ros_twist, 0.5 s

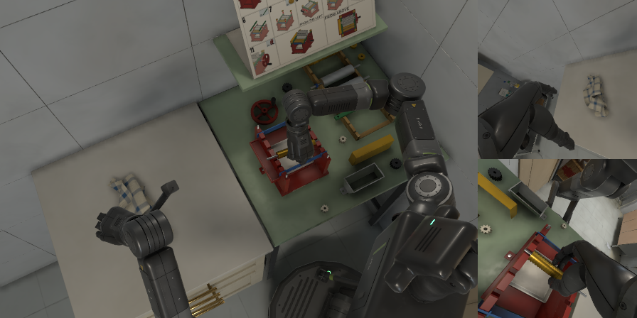R 372 -328 122, 31 -17 -93, -75 56 -35, 23, tips 15 26 124, 23 66 125, 5 62 124, -10 43 56, -22 42 51. L 596 152 387, 0 0 -100, -100 0 0, 96, tips 15 12 123, 21 -106 124, 4 -106 125, -13 -107 122, -28 -104 102. Base. Camera 236 255 1329, 21 -36 -91, -89 -45 -3

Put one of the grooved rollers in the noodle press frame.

right_twist: {linear: {x: 0.001, y: 0.000, z: -0.002}, angular: {x: 0.00, y: 0.00, z: 0.00}}
right_gripper: {position: 0.035}
right_thumb: {thumb_x: 0.002, thumb_y: -0.007, thumb_z: 0.001}
right_index: {index_x: 0.002, index_y: 0.005, index_z: 0.000}
right_middle: {middle_x: 0.002, middle_y: 0.023, middle_z: 0.003}
right_ring: {ring_x: 0.000, ring_y: -0.005, ring_z: 0.016}
right_little: {little_x: 0.001, little_y: -0.004, little_z: 0.012}
left_twist: {linear: {x: 0.000, y: 0.000, z: 0.000}, angular: {x: 0.00, y: 0.00, z: 0.00}}
left_gripper: {position: 0.096}
left_thumb: {thumb_x: 0.000, thumb_y: 0.000, thumb_z: 0.000}
left_index: {index_x: 0.000, index_y: 0.000, index_z: 0.000}
left_middle: {middle_x: 0.000, middle_y: 0.000, middle_z: 0.000}
left_ring: {ring_x: 0.000, ring_y: 0.000, ring_z: 0.000}
left_little: {little_x: 0.000, little_y: 0.000, little_z: 0.000}
cmd_vel: {linear: {x: 0.000, y: 0.000}, angular: {z: 0.000}}
